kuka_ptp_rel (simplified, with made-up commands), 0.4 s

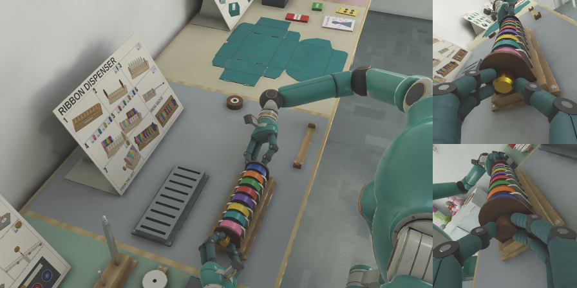R joints 55 63 -37 94 143 -63 44, 461 -107 835, -16 96 -23, 74 -4 -67, 15, tips 0 -16 145, 12 15 146, -12 16 146. L joints 26 60 -8 108 131 -52 -26, 456 176 833, 22 -95 -20, -81 -6 -59, 22, tips 0 20 145, 12 -19 146, -12 -20 146. Torso joints 382. Base. Camera 236 762 1750, 28 -68 -68, -93 -37 -1

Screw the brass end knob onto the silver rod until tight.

R: PTP_REL {A1 -10.86, A2 0.25, A3 10.30, A4 11.63, A5 -12.31, A6 12.14, A7 -29.01}
R: GRIP(0.0)
R: SET_thumb({thumb_x 0.0, thumb_y 0.1, thumb_z -0.6})
R: SET_index({index_x 0.0, index_y -0.8, index_z 0.1})
L: PTP_REL {A1 10.95, A2 8.13, A3 -11.90, A4 -4.99, A5 6.76, A6 -5.07, A7 30.15}
L: GRIP(26.7)
L: SET_thumb({thumb_x 0.0, thumb_y 1.1, thumb_z 0.2})
L: SET_index({index_x 0.0, index_y -2.3, index_z 0.1})
L: SET_middle({middle_x 0.0, middle_y -1.3, middle_z 0.1})
SET_torso({t1 0.8})
